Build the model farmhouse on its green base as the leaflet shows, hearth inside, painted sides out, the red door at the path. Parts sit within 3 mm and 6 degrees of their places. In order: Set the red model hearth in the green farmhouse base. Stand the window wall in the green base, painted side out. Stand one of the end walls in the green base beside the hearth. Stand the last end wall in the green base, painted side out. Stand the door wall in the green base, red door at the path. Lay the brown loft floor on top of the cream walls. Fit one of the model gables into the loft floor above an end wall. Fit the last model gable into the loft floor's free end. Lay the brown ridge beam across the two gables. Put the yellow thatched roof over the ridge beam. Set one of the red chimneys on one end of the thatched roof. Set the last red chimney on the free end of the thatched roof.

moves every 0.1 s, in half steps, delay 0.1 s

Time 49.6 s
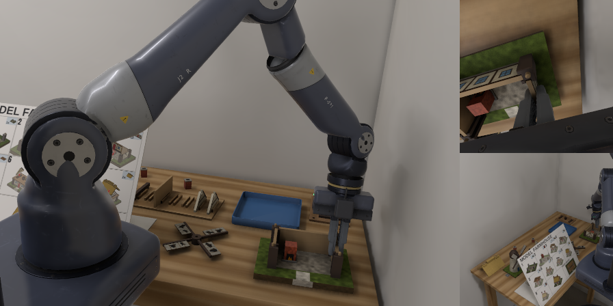C519 R557615427497598483599500483005e506493416

hold
hold
hold
hold
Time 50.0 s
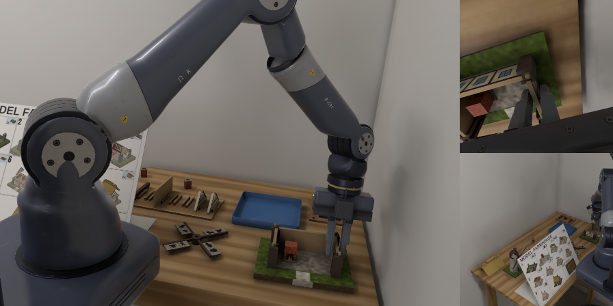C519 R557615427497598483599500483019e506494416

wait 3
R498476501
R497454502
R488446507500490500500
R476454514500478500507
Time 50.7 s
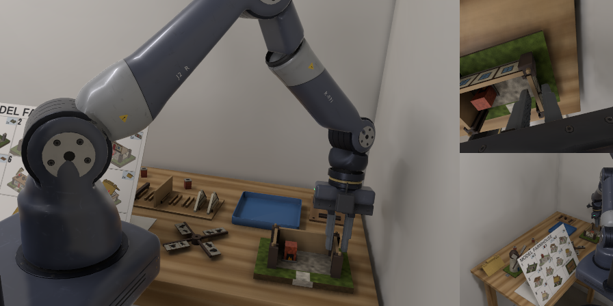C519 R557610428497598483599500483019e504491415

R466470525500470500500
R459486529500464500500
R459496529500462500500
R457498530500462500500
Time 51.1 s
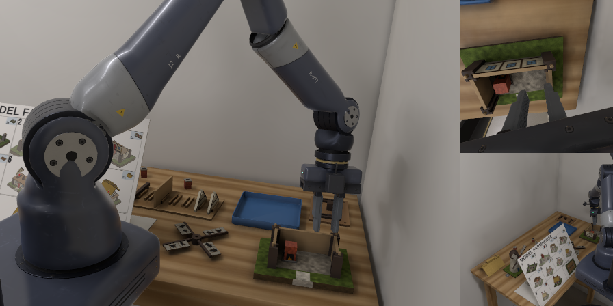C519 R550603432501598482600500504026e497484417

R457498530500462500500
R457498530500462500500
R457498530500462500500
R459500529500464500500
